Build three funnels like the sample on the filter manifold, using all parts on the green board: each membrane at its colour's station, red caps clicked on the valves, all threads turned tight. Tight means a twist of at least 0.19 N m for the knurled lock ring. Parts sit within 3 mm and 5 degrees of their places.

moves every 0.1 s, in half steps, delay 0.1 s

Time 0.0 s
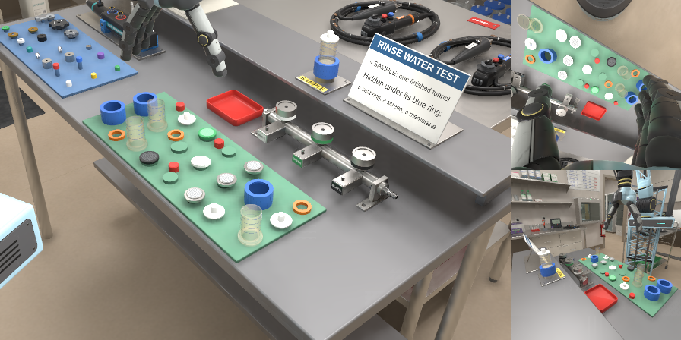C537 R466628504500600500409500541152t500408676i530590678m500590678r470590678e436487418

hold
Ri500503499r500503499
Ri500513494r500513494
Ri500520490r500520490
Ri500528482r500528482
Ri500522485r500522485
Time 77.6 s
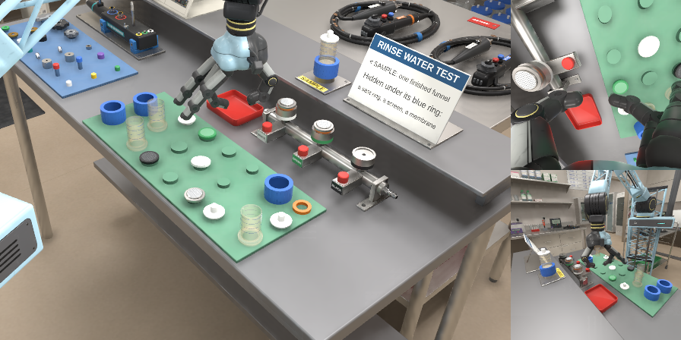C537 R492672533499600501409499459041t500466658i530625657m500531660r470624657e475529445

R439538492498464501500
R460536497497478499500
R483532498499490498500
R495524498
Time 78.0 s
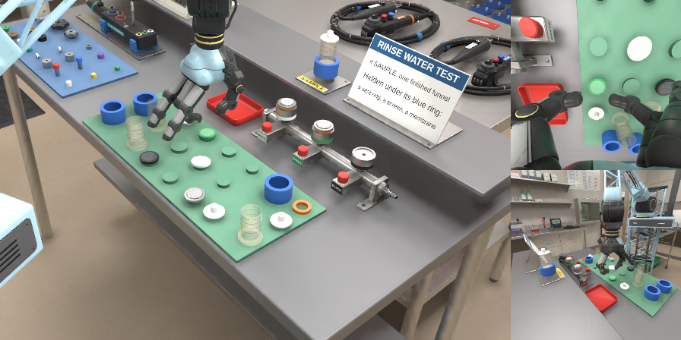C537 R478679532499600500423499436041t500466658i530625657m500531660r470624657e474531448

R499512498
hold
R500500500
hold
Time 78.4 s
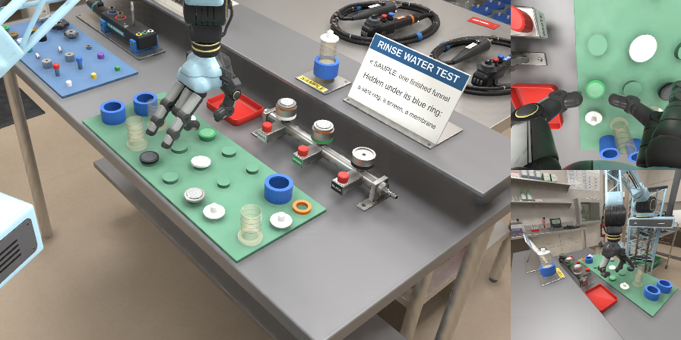C537 R477683532500600500424500435041t500466658i530625657m500531660r470624657e474532450

hold
R500510500
R500520500
R500528500
R501526502
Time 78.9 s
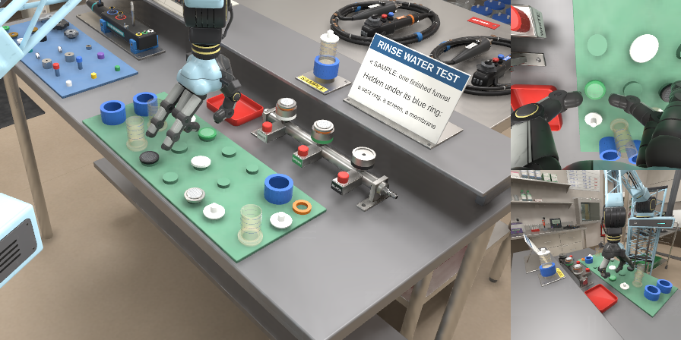C537 R477685532500600500424500435041t500466658i530625657m500531660r470624657e474533450

R500520500
R500512500t500503500m500498500
R500506500t500506500m500495500
Rt500509500m500491500
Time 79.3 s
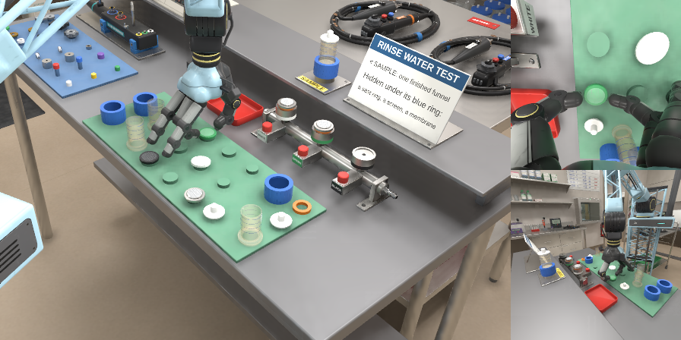C537 R477689532500600500424500435041t500467658i530625657m500531660r470624657e474536452

Rt500511500m500489500
Rt500500499i500499501m500498499r500499501
Rt500501498i500493506m500495497r500494505
Rm500495496r500493506
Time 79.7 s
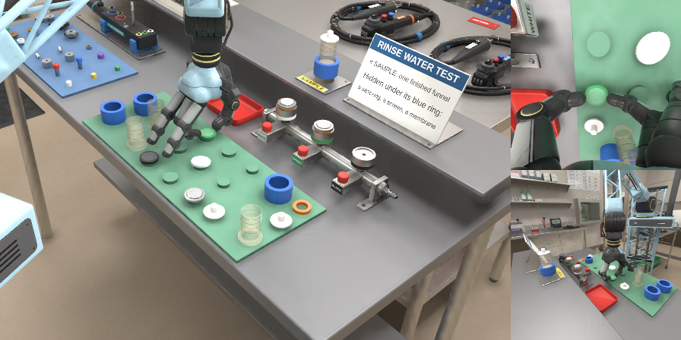C537 R477689532500600500424500435033t500472660i530624657m500528662r470624657e474536452

Rt500504498i500492506m500494497r500492506
R500496500i500492506m500494498r500492506
R500486500i500492506r500492506
R502472499i500492505r500492505
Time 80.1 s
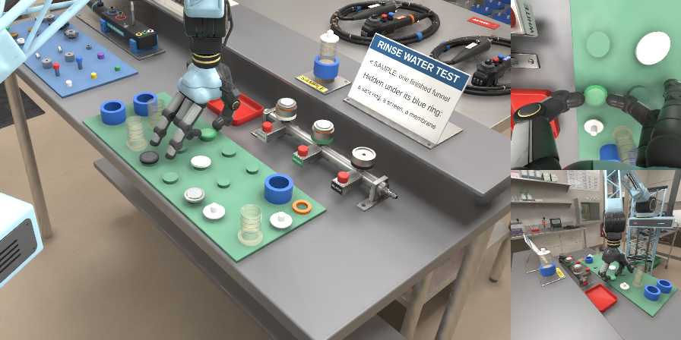C537 R477689532500600500424500435033t500470658i530616664m500527660r470616664e474536452

R504460498500504500500i500492505r500492505
R514454497498510501500i500492505r500492505
R528448494498516501500i500492504r500493504
R551446489500524500500i500494503r500494504
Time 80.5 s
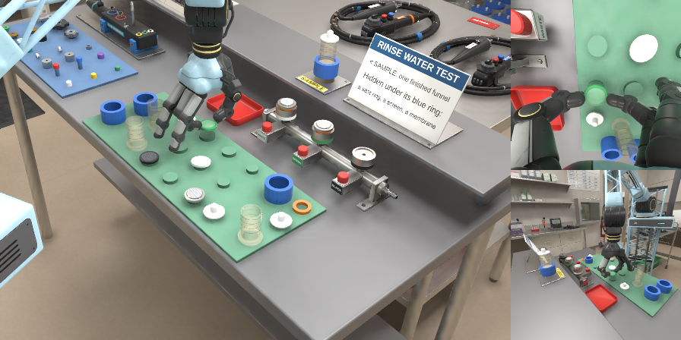C537 R478682532500600500422500437033t500470658i530606670m500527660r470607670e474532449

R572448482500530500500
R592454476500538500500
R606464473501544502500
R614470471500550500500
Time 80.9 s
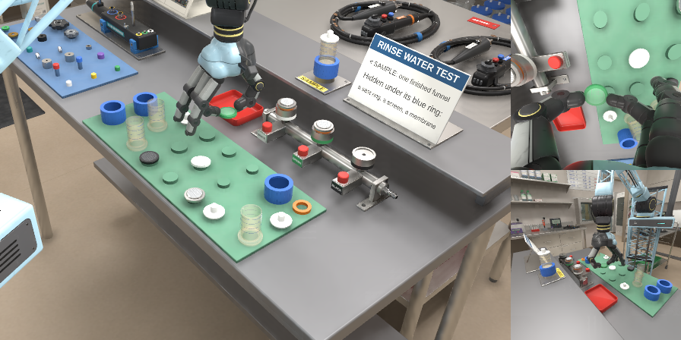C537 R492672528500600500411500454033t500470658i530601673m500527660r470601674e475527442

R617472469500552500500
R616472472500550500500
R617474469500546500500
R610480473500542500500
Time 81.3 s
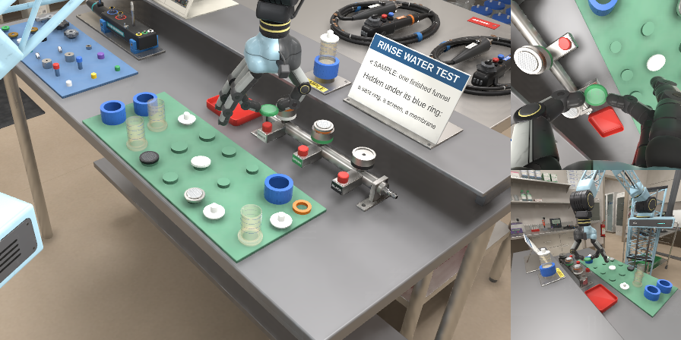C537 R514666522499600501401499487033t500470658i530601673m500527660r470601674e480527436

R602488475499536498500
R582494479499528498500
R564502484499520498500
R542508489500514500500
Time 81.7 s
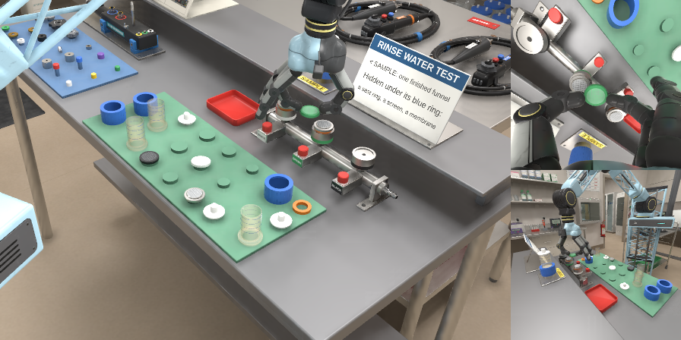C537 R535663517499600501401499513033t500470658i530601673m500527660r470601674e485530433

R520514496
R508512498
R500510500
R500508500
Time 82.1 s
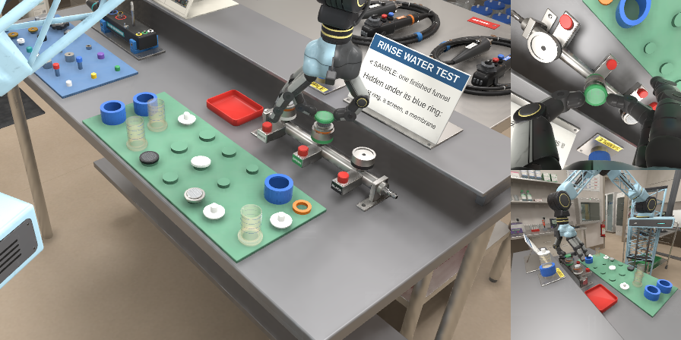C537 R541665515499600501402499519033t500470658i530601673m500527660r470601674e487534433

hold
hold
hold
R498506501499500498500
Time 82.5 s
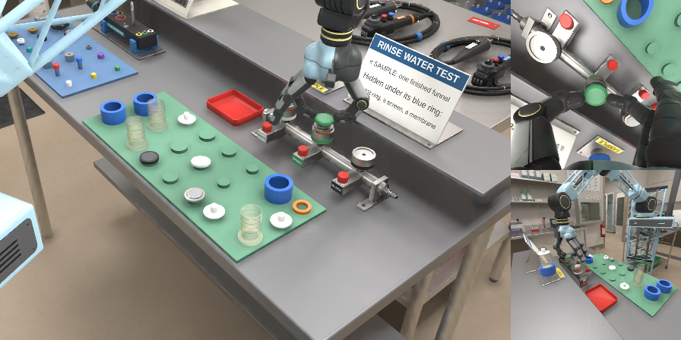C537 R541666515499600501402499519033t500470658i530601673m500527660r470601674e488534433

R498512501
R498516501499500498500
R502512499
R502508499
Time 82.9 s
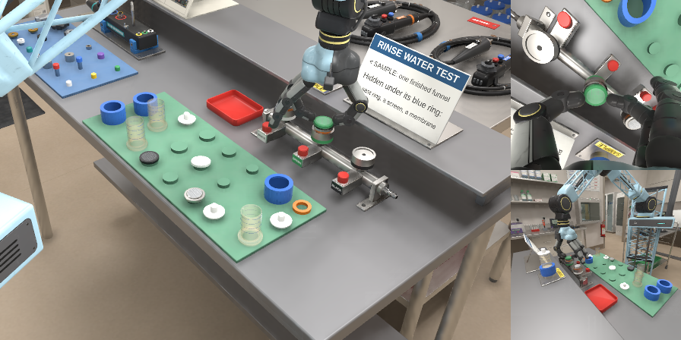C537 R540668515500600500402500519033t500470658i530601673m500527660r470601674e487535434

R500504500
R500502500
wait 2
Rt500502499m500497499
Rt500500501m500499500
Rt500499500m500501500
hold
R500500500t500498500m500502500
R500500500t500498500m500502500
Rt500496500m500504500
Rt500497500i500508496m500503500r500508495
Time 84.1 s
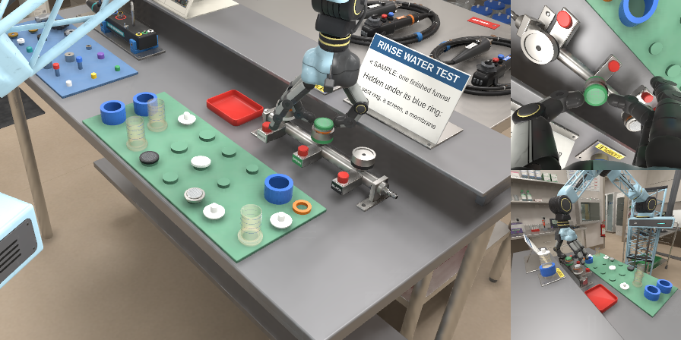C537 R541669515500600500402500519037t500469658i530601673m500529660r470601674e488535435

R500494500t500498500i500516491r500516490
R500486500i500519488r500516489
R500472500i500514489r500515489
R500462500r500510492
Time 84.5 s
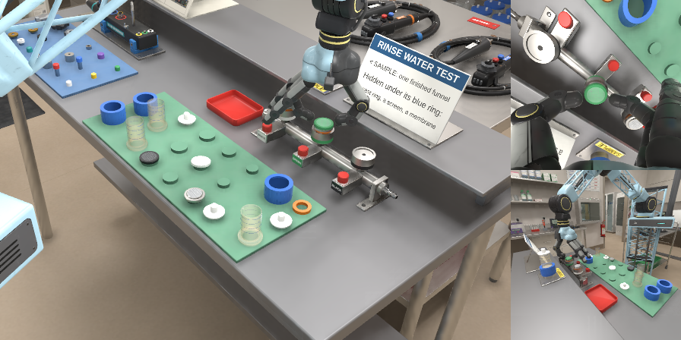C537 R541667515500600500402500519042t500466658i530617663m500532660r470615665e487535434

R500462500i500505496m500499500r500507494
R500470500i500508493r500504497
R500484500r500502498
Ri500505496
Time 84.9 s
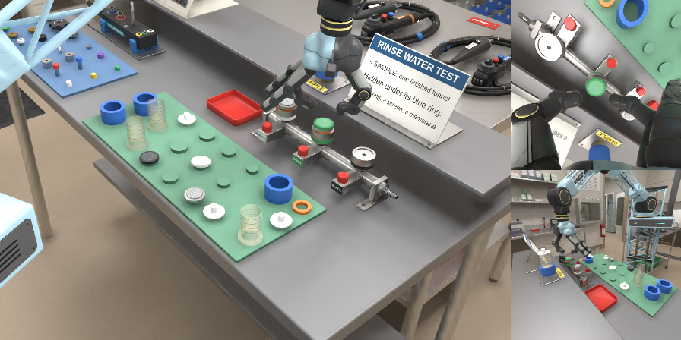C537 R541661515500600500402500519041t500466658i530622659m500531660r470624657e486531433

hold
Rr500502498
Rr500503497
Rt500499502i500499501m500502502
Rt500489511i500492507m500513511r500497502
Rt500467520i500480515m500534519r500487509
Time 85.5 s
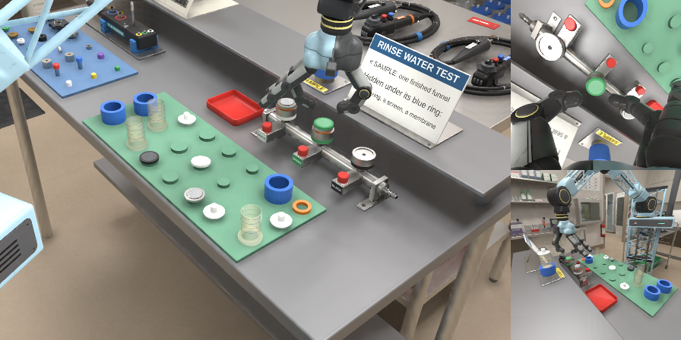C537 R541661515500600500402500519042t500466659i530625657m500531660r470619662e486531433

Rt500452517i500472518m500550516r500478513
Rt500456509i500477514m500545507
Ri500482508
Rt500484497i500491504m500511498r500500499
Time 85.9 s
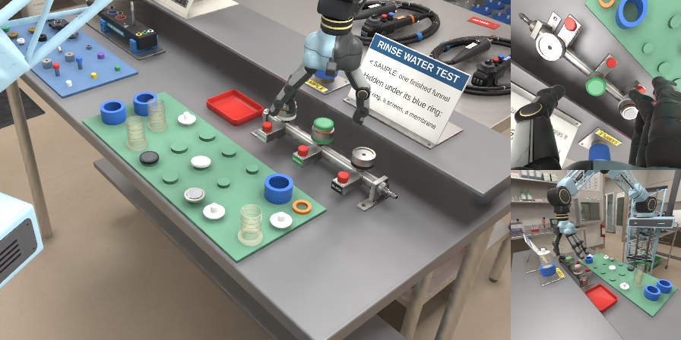C537 R541661515500600500402500519132t500424679i530600674m500579680r470595678e486531433

Rr500504497
Rr500505496
R497500495t500501499i500496500m500497500r500498498
R492500484t500505500i500493500m500493500r500494498
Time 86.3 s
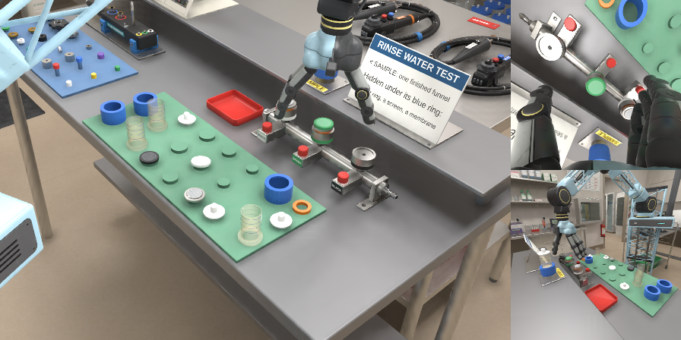C537 R541661515500600500402500519152t500408677i530591678m500590678r470590680e486531433

R481500465t500509500i500490500m500491500r500490498
R468500440t500510499i500490499m500490499r500493497
R456498417501498502500t500509499i500490499m500490499r500493498
R448500403t500508499i500490500m500489500r500492499
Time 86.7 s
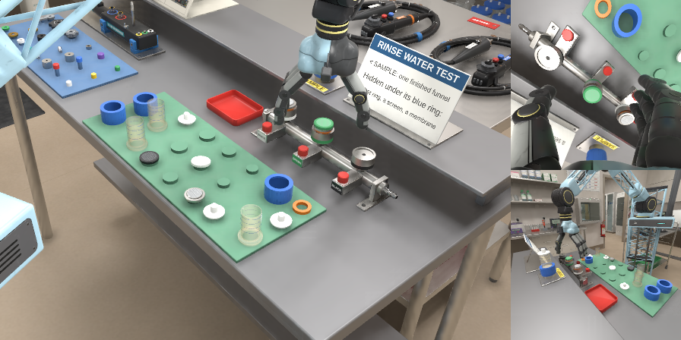C537 R537661509500600500402500519140t500417677i530580678m500580678r470580679e484526429

R444502396499496503500t500507500i500490500m500489500r500491500
R442504395499496503500t500507500i500489500m500489500r500490500
R442502395499496503500t500507500i500488500m500489500r500489500
R442504395499496503500t500507499i500488500m500489500r500488500
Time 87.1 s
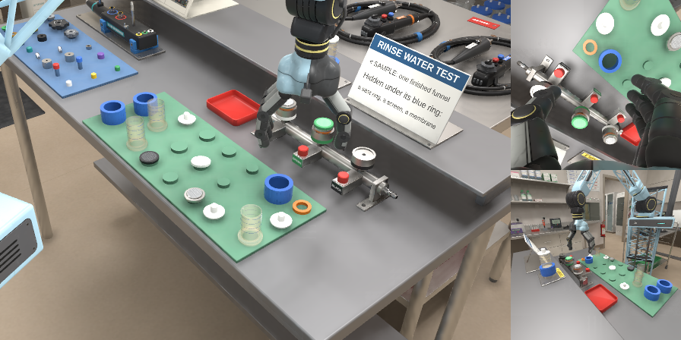C537 R526661489500600501401500517118t500426676i530568678m500567678r470570678e479514417

R444506394499496503500t500508499i500488500m500488500r500488500
R444508394499496503500t500508499i500488500m500488500r500488500
R445508398499496503500t500509500i500488500m500488500r500489500
R448512407t500510500i500488500m500488500r500489500
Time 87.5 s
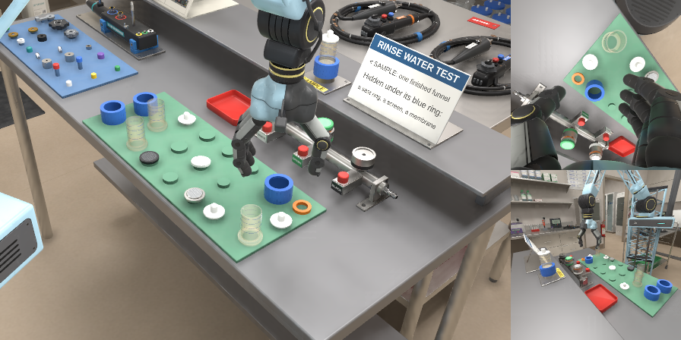C537 R514663468499600501401499514096t500434676i530554678m500553678r470556678e473504406

R459514422499498503500t500511500i500488500m500488500r500488500
R471516445t500511500i500488500m500488500r500488500
R483518468499500503500t500510500i500495500m500495500r500489500
R493520488499500503500t500511500i500495500m500495500r500495500
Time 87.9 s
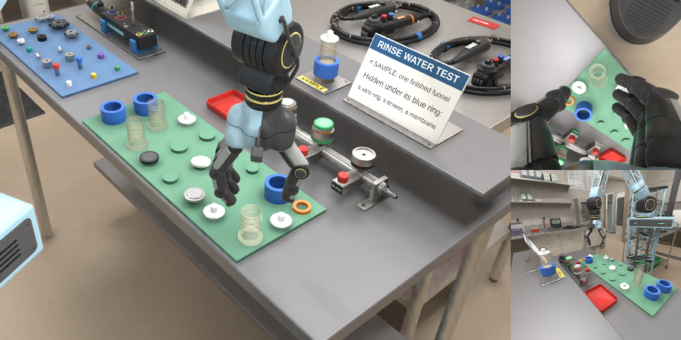C537 R505665452498600501401498513071t500445676i530540678m500539678r470542678e470500399

R499516498499500503500t500511500r500495500
R500508500t500512500
R500502500t500501500r500498500
Rt500503500i500497500m500497500r500497500
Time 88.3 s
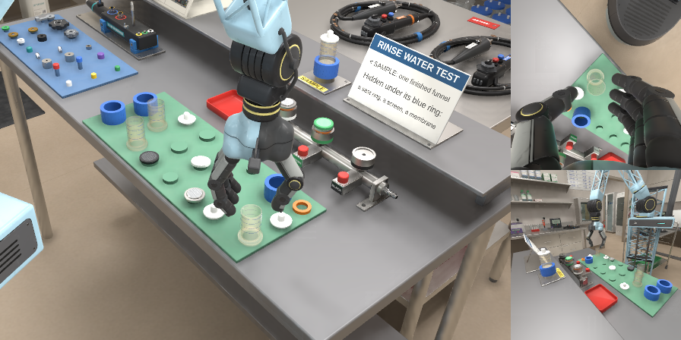C537 R504668451497600501401497513055t500457676i530535678m500535678r470535678e472501399

Rt500502500i500499500m500499500r500499500
Rt500505500m500501500r500500501
R500510500t500501500i500501500m500501500r500501500
R500524500t500503500i500499500m500499500r500499500
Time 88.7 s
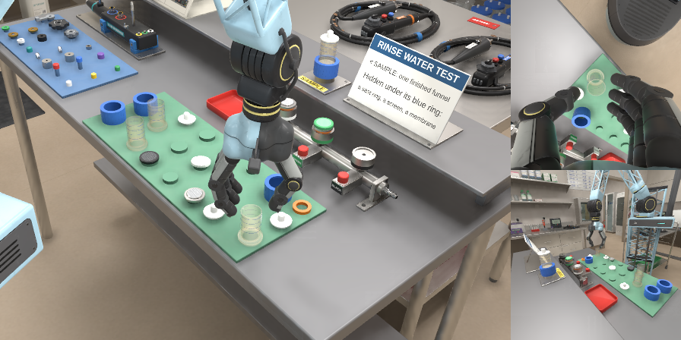C537 R504668451497600501401497513050t500460676i530534678m500534678r470534678e472501399

R499542498t500501500i500501500m500501500r500500499
R499554498i500500499m500499500
R499552498t500502500i500501500m500501500r500501500
R500540500
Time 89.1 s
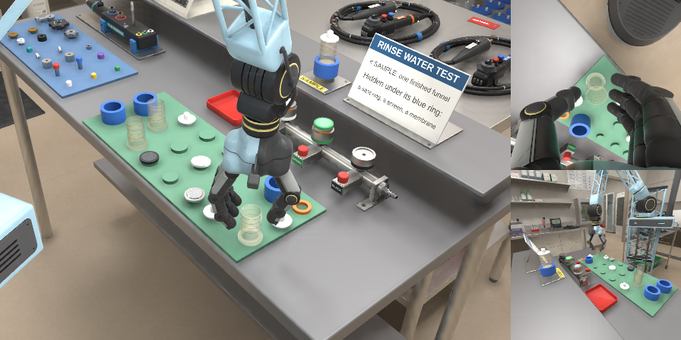C537 R504677450496600501401496513049t500461676i530534678m500534678r470534678e476505403

R500524500500500500500
R498514501i500499500m500499500r500499500
R500508500t500504500i500495500m500495500r500495500
Rt500508500i500492500m500492500r500492500
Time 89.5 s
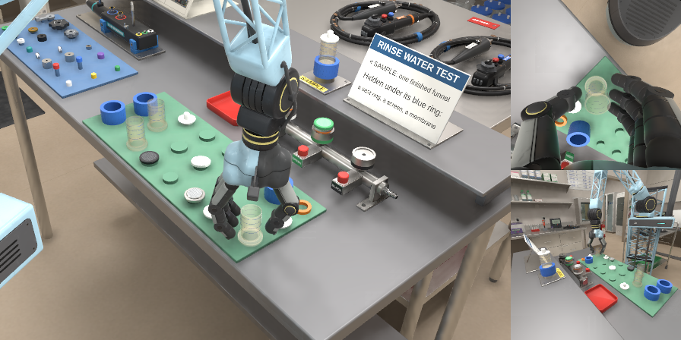C537 R504682451496600501401496513048t500463676i530534678m500534678r470534678e479509406

Rt500511500i500490500m500489500r500489500
Rt500512500i500489500m500488500r500489500
Rt500502500i500497500m500499500r500497500
Rt500502499i500502500m500498499r500502500
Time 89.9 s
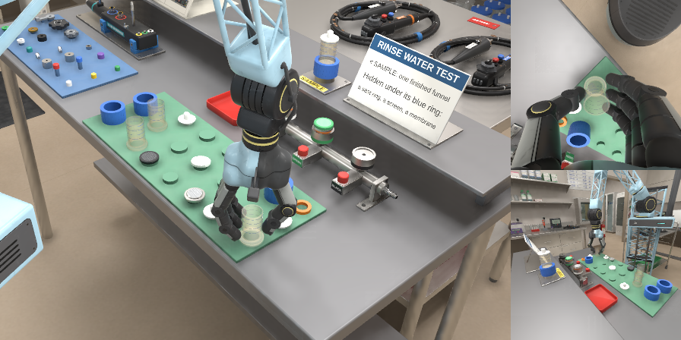C537 R504682450496600501401496513034t500470677i530523678m500527679r470523678e480510406

Rt500504498i500503500m500497498
Rt500504498r500502499
Rt500507498i500497499m500494498r500497499
R500496500m500493499
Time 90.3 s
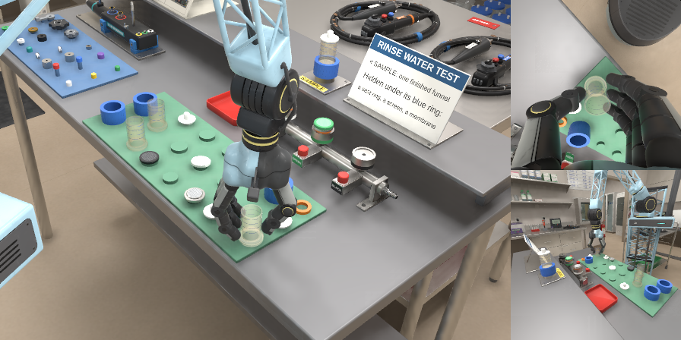C537 R504682450496600501401496513035t500470676i530525678m500529678r470526678e480510406

R500486500
R502470504t500505499i500499500
R507452512
R515440528
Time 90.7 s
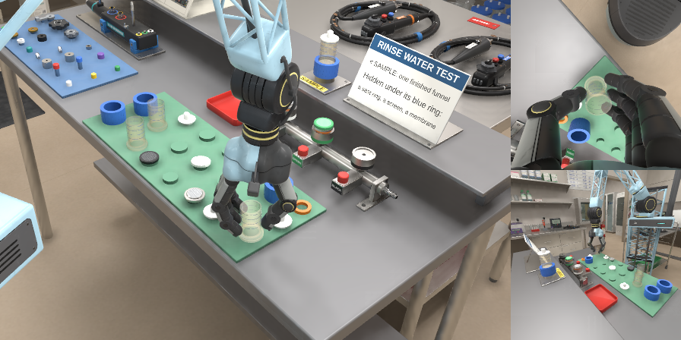C537 R504678451496600501401496512034t500471676i530523677m500529679r470523677e478508405

R525434548500502500500
R537438569
R547448588500502500500
R554462601500502500500
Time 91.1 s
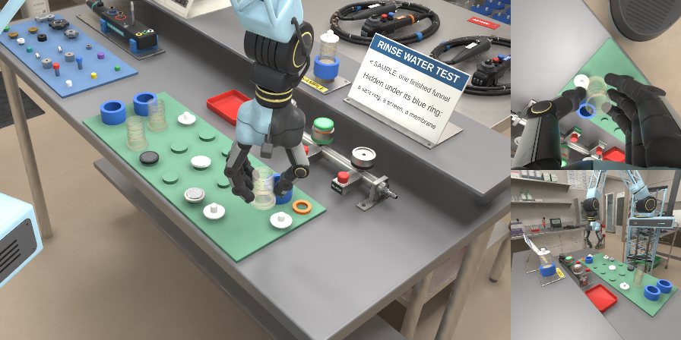C537 R510666461497600501401497513034t500471676i530523677m500529679r470522677e474504403

R558470605500504500500
R558472605500504500500
R556472604500504500500
R556472606502504499500
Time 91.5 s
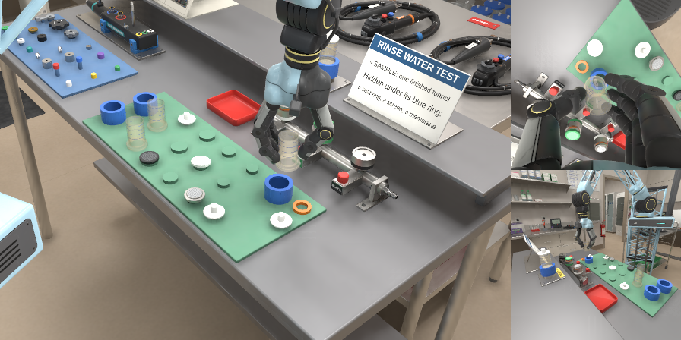C537 R522659482496600500401496516034t500471676i530523677m500529679r470522677e478510410

R558472605502504499500
R556474601m500492497
R552478597502502499500
R545486585501502497500
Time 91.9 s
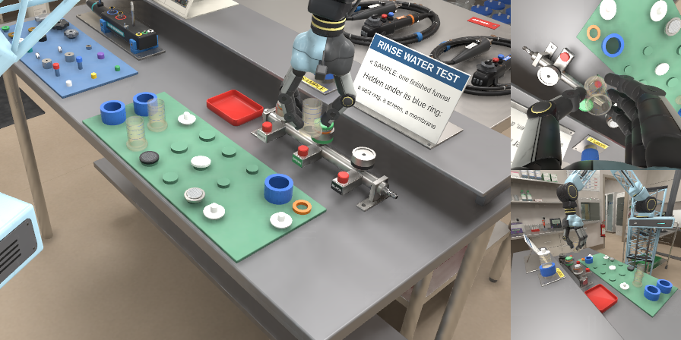C537 R534654502496600501402496518034t500471676i530523677m500529679r470522677e483519420

R535496565501502497500
R524506544
R514512522
R505514509
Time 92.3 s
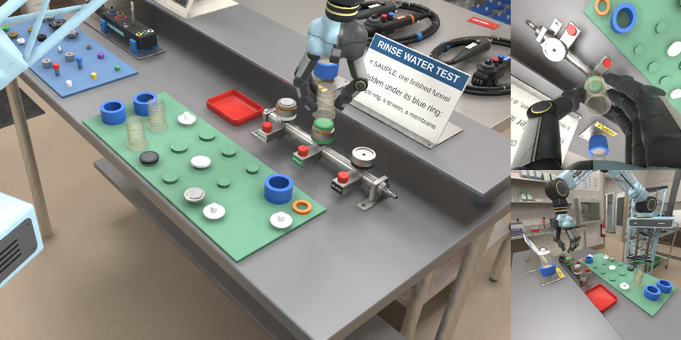C537 R541653514496600501402496519034t500471676i530523677m500529678r470522677e486528429

R501512502
R500508500
R500504500
hold
